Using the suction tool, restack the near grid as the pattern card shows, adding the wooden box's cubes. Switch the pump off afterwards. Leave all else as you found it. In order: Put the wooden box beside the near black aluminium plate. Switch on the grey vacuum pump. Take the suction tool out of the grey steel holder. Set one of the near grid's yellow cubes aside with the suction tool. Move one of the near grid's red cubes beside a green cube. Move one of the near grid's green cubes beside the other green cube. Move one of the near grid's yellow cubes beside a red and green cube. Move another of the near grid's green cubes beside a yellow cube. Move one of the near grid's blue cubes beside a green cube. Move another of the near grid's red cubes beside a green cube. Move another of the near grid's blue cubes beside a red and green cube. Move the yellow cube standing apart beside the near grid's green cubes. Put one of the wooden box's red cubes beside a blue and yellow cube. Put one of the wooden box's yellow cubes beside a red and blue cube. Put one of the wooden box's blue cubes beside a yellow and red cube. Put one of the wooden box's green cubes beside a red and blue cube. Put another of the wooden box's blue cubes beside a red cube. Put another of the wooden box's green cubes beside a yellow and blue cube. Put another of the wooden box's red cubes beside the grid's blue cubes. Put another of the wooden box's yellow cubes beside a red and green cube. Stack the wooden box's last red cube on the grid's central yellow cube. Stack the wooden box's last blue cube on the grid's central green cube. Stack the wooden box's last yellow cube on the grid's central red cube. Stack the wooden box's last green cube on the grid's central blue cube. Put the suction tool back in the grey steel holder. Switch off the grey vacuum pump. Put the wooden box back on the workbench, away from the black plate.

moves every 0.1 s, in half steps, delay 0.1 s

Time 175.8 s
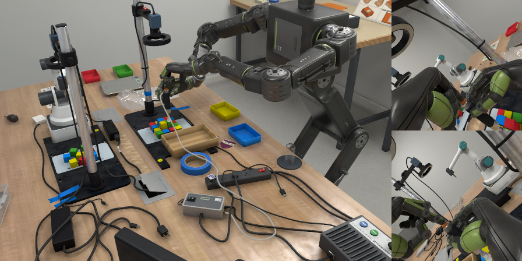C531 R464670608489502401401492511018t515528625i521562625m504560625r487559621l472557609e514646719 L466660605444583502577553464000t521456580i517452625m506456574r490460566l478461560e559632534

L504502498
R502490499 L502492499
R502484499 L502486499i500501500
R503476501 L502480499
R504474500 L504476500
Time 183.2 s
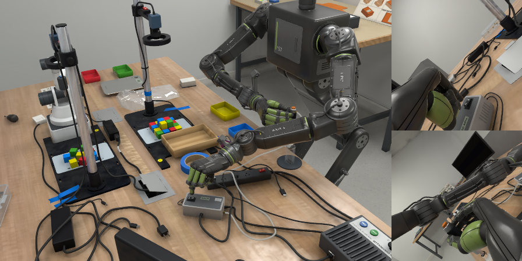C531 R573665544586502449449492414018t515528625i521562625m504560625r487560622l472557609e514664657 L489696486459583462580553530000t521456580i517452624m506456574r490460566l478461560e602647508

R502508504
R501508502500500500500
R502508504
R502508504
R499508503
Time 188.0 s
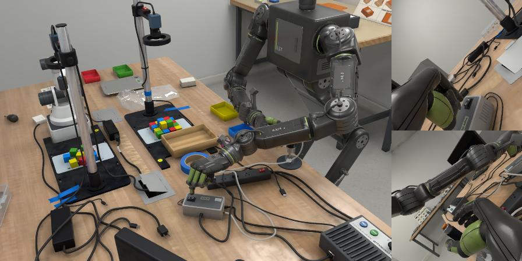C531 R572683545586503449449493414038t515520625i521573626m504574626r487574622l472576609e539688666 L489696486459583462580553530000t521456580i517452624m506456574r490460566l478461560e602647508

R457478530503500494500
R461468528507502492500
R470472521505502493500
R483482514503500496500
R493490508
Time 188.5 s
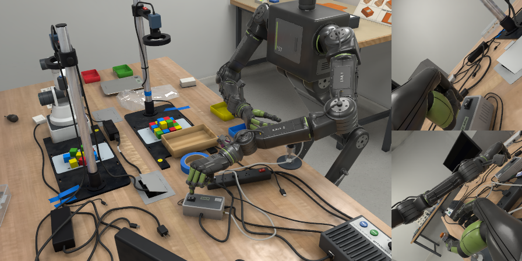C531 R560677552585500448448499415038t515520625i521573626m504574626r487574622l472576609e530684673 L489696486459583462580553530000t521456580i517452624m506456574r490460566l478461560e602647508

hold
hold
hold
L503500501
L504504498498500501500
L504506498
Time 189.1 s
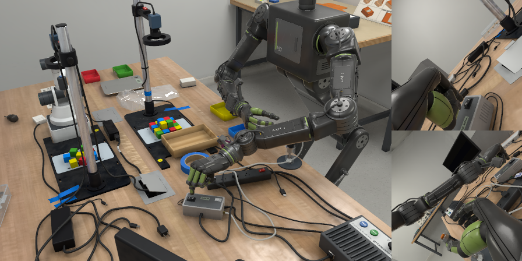C531 R560676552586500448448500414038t515520625i521573626m504574626r487574622l472576609e530683673 L490696485459583462579553530000t521456580i517452624m506456574r490460566l478461560e603648508

L501506502
L502506504
L502506504
L503504501
L503504501
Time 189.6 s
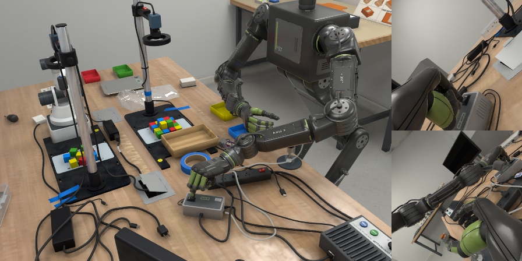C531 R560676552586500448448500414038t515520625i521573626m504574626r487574622l472576609e530683673 L490699485459583462579553530000t521456580i517452624m506456574r490460566l478461560e603649509

L505506502
L505508502
L503508501
L501510502
L501512502
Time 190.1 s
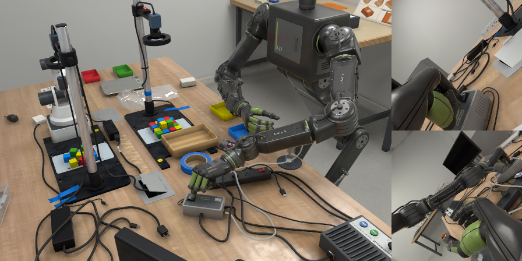C531 R560676552586500448448499414038t515520625i521573626m504574626r487574622l472576609e530683673 L491700485458582462579554530000t521456580i517452625m506456574r490460566l478461560e603650509

L501498502
hold
Li500502499
hold
Li500501500
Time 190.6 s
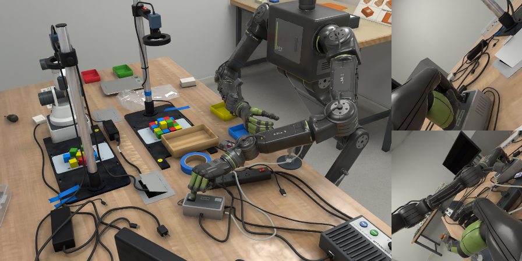C531 R560676552586500448448500414038t515520625i521573626m504574626r487574622l472576609e530683673 L491699485459583462579553530000t521456580i517452624m506456574r490460566l478461560e603650509

Li500499500
L502496504i500500501
L501488502i500501500
L501476502i500501500
L501464502i500501500
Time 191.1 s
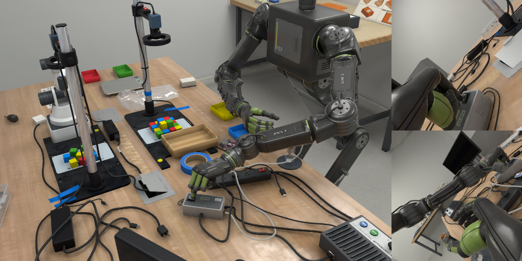C531 R560676552586500448448500414038t515520625i521573626m504574626r487574622l472576609e530683673 L491697485459583462579553530000t521456580i517452625m506456574r490460566l478461560e604649508

L501462502
L499474503
hold
hold
hold
R501498502500498504500
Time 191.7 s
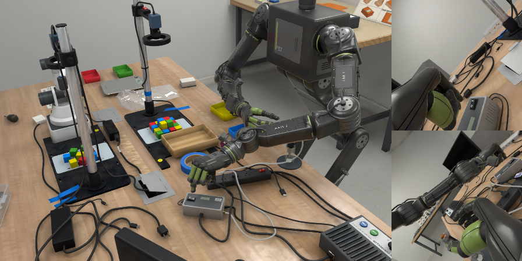C531 R560676552586500448448500414038t515520625i521573626m504574626r487574622l472576609e530683673 L491693485459583462579553530000t521456580i517452625m506456574r490460566l478461560e604646507

R503500501498496513500
R503504501497492524500
R503506501497488536500e465472485
R498510501496486548500
R492516502497482557500e450452479
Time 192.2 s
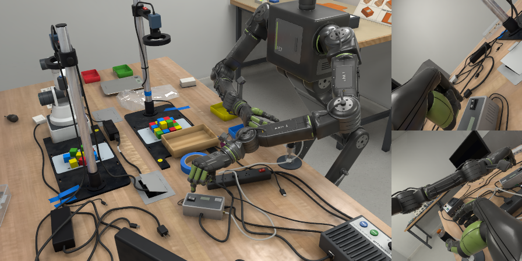C531 R560679552587523456458485410038t515520625i521573626m504574626r487574622l472576609e523678670 L491693485459583462579553530000t521456580i517452625m506456574r490460566l478461560e604646507

R482522505497478565500e446440477
R470524507496476573500e445432478
R455526509495474578500e445424478
R439526513497472582500e447418479
R422520515500472584500e452410478
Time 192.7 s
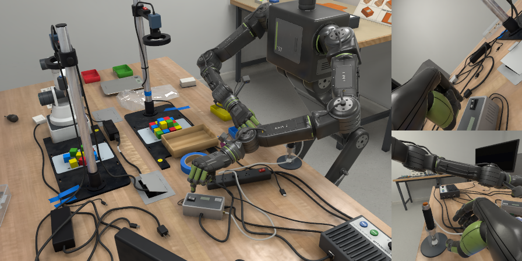C531 R548688554559576472499466406038t515520625i521573626m504574626r487574622l472576609e508659665 L491693485459583462579553530000t521456580i517452625m506456574r490460566l478461560e604646507

R405512518502472583500e457406485
R397502520505472579500e466406487
R389490522508474578500e473408488
R387480523508476573500e479410491
R393472524509480563500e485418494
